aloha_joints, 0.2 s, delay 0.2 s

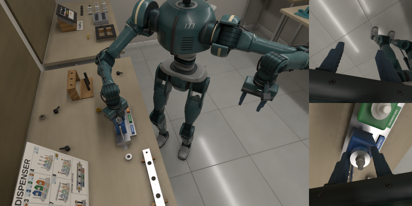R joints 56 22 -58 84 57 -102 152, 500 -111 943, -1 0 -100, -98 20 1, 40. L joints 122 105 -104 132 -84 108 -150, 258 410 1109, 0 -1 -100, 0 -100 1, 60. Torso joints 484. Base. Camera 883 329 1687, -57 -35 -74, -50 87 -2
[2.137, 1.830, -1.820, 2.310, -1.462, 1.884, -2.622, 0.54, 0.972, 0.378, -1.018, 1.470, 0.987, -1.777, 2.651, 0.36, 0.484, 0.000, 0.000, 0.000]

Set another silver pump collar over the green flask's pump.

[2.136, 1.831, -1.821, 2.311, -1.463, 1.883, -2.623, 0.54, 1.002, 0.378, -0.994, 1.496, 1.010, -1.830, 2.666, 0.36, 0.484, 0.000, 0.000, 0.000]
